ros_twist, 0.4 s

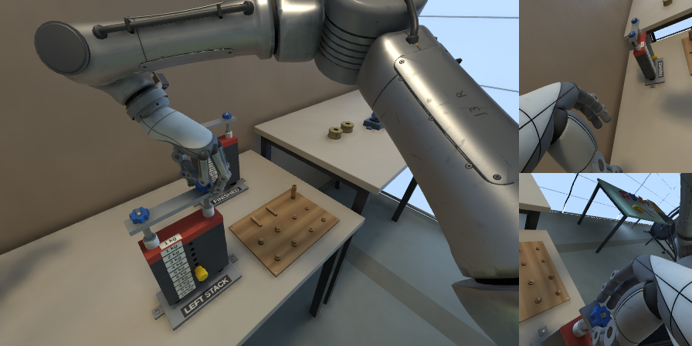R 493 29 303, 0 1 -100, -47 -88 -1, 34, tips 14 26 134, 26 75 135, 7 76 135, -11 44 71. L 534 420 372, -1 0 -100, -91 42 0, 62, tips 12 -12 134, 26 -90 135, 7 -90 135, -11 -43 71. Base. Head -11 36. Camera 140 -12 571, 79 -16 -59, -19 -98 0

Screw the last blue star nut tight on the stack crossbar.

right_twist: {linear: {x: 0.002, y: -0.002, z: -0.002}, angular: {x: -0.01, y: 0.02, z: 0.06}}
right_gripper: {position: 0.034}
right_thumb: {thumb_x: 0.000, thumb_y: 0.000, thumb_z: 0.000}
right_index: {index_x: 0.000, index_y: 0.000, index_z: 0.000}
right_middle: {middle_x: 0.000, middle_y: 0.000, middle_z: 0.000}
right_ring: {ring_x: 0.000, ring_y: 0.000, ring_z: 0.000}
left_twist: {linear: {x: 0.002, y: -0.002, z: -0.001}, angular: {x: 0.00, y: 0.00, z: 0.00}}
left_gripper: {position: 0.061}
left_thumb: {thumb_x: 0.000, thumb_y: 0.000, thumb_z: 0.000}
left_index: {index_x: 0.000, index_y: 0.000, index_z: 0.000}
left_middle: {middle_x: 0.000, middle_y: 0.000, middle_z: 0.000}
left_ring: {ring_x: 0.000, ring_y: 0.000, ring_z: 0.000}
cmd_vel: {linear: {x: 0.000, y: 0.000}, angular: {z: 0.000}}
head: {pan: 0.00, tilt: 0.00}
